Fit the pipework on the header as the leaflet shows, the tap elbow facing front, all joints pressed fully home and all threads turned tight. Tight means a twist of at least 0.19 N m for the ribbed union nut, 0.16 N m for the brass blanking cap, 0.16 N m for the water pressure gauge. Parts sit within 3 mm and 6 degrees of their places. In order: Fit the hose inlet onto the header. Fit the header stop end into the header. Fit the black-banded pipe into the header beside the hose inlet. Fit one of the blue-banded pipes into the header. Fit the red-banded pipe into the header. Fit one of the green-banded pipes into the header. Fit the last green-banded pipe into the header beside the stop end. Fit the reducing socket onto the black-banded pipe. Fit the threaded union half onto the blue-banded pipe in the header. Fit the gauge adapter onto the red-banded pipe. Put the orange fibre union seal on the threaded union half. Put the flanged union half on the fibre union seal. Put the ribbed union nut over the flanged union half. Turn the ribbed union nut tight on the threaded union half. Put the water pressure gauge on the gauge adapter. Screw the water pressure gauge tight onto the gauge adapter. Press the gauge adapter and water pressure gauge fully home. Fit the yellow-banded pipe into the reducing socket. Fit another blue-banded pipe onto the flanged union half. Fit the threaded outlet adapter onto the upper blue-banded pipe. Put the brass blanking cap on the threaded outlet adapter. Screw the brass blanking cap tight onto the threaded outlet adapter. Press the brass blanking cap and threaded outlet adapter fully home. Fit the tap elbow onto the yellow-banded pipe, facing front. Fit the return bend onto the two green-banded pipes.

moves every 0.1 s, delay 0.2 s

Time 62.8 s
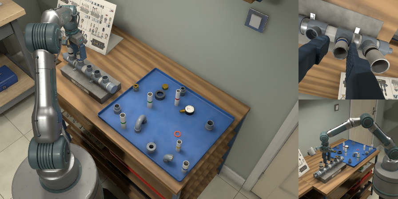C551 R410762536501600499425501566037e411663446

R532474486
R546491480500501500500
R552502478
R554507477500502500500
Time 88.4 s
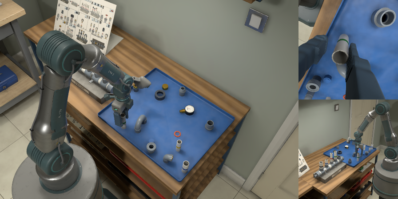C551 R474786450500600499545501589040e438645408

hold
hold
hold
R499491500
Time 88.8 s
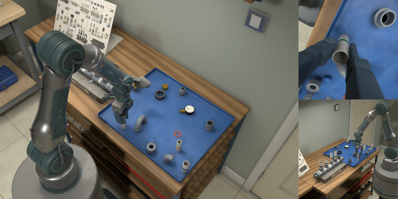C551 R474786450500600499545501589024e438645408

R499481502
R495467510501501500500
R491460519
R485462531500501500500
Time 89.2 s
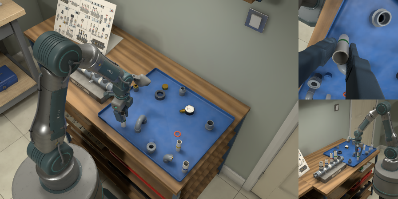C551 R474779452500600499546501589024e434643404

R481470541
R479476547500501501500
R478477547500502501500
R478477547501502501500
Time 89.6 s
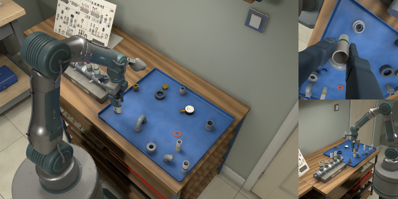C551 R467766467501600498547501588024e429642405

R478477547501502500500
R479477547
R479477547501502500500
R479478546501502501500
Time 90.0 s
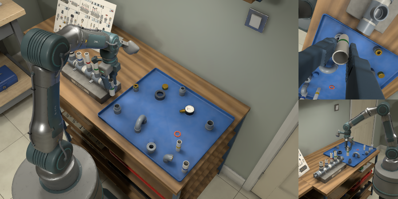C551 R459757486501600498549501587024e426644412

R480480543
R485490531
R492500518501501500500
R497504506
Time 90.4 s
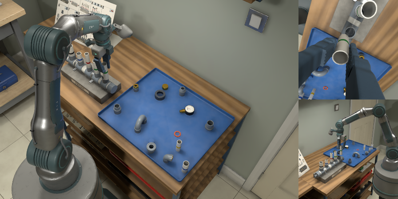C551 R451750503500600498551501586024e425647421

hold
R500499499
hold
hold
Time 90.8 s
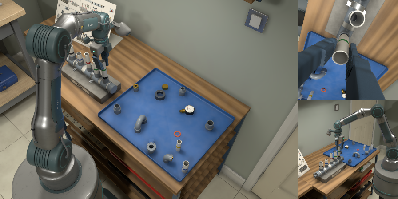C551 R450752505500600499552500586024e425648422

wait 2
R500499497
hold
R501498498
hold
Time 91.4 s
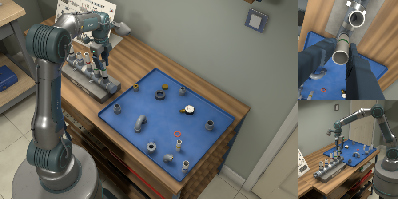C551 R450752505500600499552500586024e425648422

hold
hold
R500503498
R500508498
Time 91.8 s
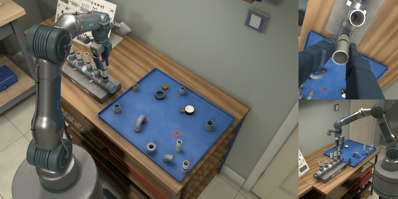C551 R450752505500600499552500586024e425648422

R500512498
R500512499
R500513499
R500514498
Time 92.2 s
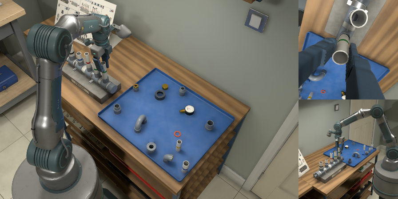C551 R450756504500600499552501586024e426649424

R500514498
R500512498
R500509498
hold
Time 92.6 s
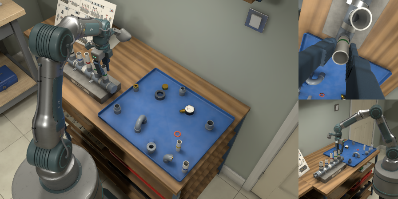C551 R450761505500600499552501586024e426650426

hold
R500504498500499500500
R500501498500499500513
R500500499
R501500500
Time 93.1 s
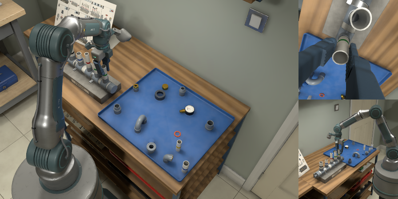C551 R450761505500600499551501586024e427650426

hold
hold
hold
hold
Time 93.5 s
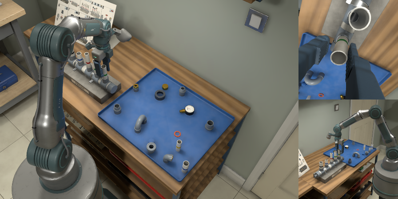C551 R451761505500600499551501586037e427650426

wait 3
R500489499
R500479499
R500462499
R502455497500500500503
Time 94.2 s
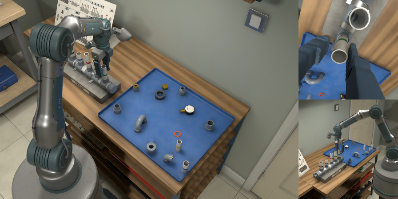C551 R451759505500600499551501586037e426650426

R508467487
R514491474500499500508
R519516464500498500500
R520529460500497500512
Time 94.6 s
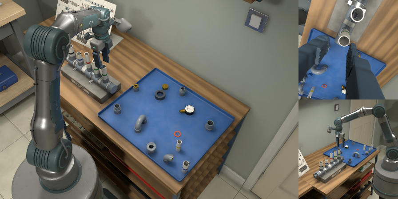C551 R453746501500600499551501586037e425646417

R521537459499497500500
R520538461499498500513
R518542466500498500500
R515546471
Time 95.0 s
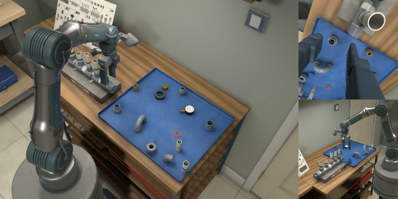C551 R462760485500600499547501588052e428644413

R510550479500498499500
R506549486
R503540492
R501527496
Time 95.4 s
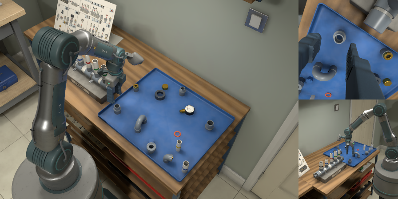C551 R466779477500600499545501589052e434648418

R500513498
hold
hold
hold
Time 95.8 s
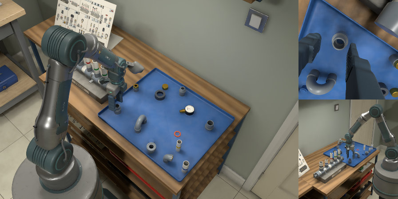C551 R467787476500600499545501589052e437650422

hold
hold
R500499500
hold
R499499500
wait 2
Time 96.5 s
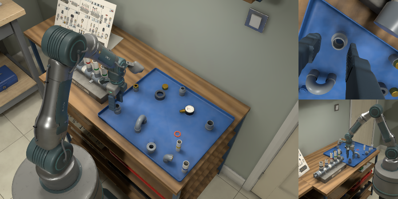C551 R467787476500600499545501589052e437650422

hold
R500506499
R500513499
R499523499
R499526499
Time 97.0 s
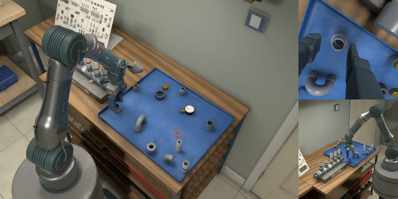C551 R466790476500600499545501589052e437651424

R499524497
R499517497
R499508498
hold
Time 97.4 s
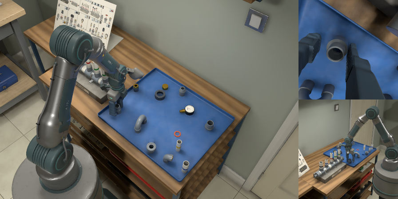C551 R466799476500600499545501589052e441655430

hold
R500499499500500500460
R500499499500500500460
R500499499500500500460
R500499499500500500490
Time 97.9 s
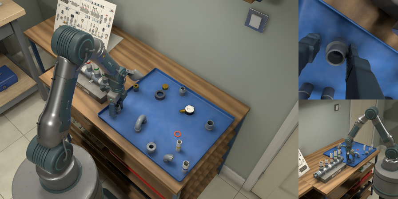C551 R466800476500600499545501589040e441656430

R499499499500500500490
R500499499500500500490
hold
R500499499
hold
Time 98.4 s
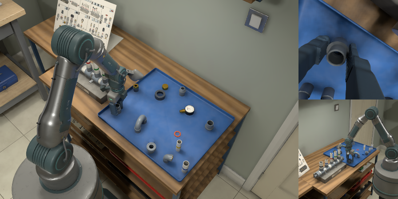C551 R466800476500600499545501589037e441656430

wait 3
R500490499
R500480499
R499464500
R499452500
R498444502
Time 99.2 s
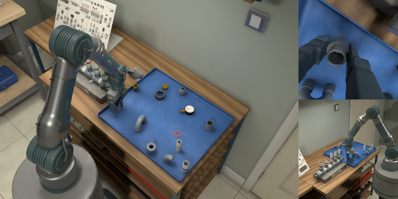C551 R466793476500600499545501589037e438653426

R496443503
R493444507
R490445511
R485448517500499501500
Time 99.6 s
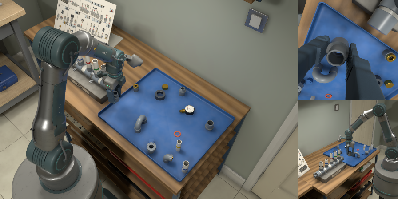C551 R465771477500600499545501589037e431645413

R481451521
R476457527500499500500
R472463531500499500500
R467472536500498500500
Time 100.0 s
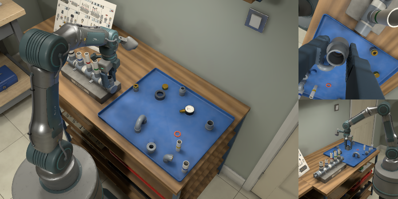C551 R458752485500600499544501590037e425642409

R465479539
R463486541500498501500
R463491541501498501500
R463496542501498501500
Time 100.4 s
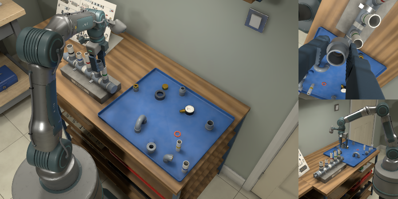C551 R444743501501600498542501591037e422644416

R463498542501498501500
R463501542
R463502541501498500500
R462502541501498500500
